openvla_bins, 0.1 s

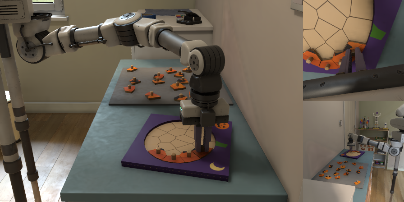R 128 115 807, 1 93 38, 100 -5 9, 10. Base. Camera 1229, -1 -92 -38

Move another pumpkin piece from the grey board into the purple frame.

128 128 128 128 128 128 50 128 128 128
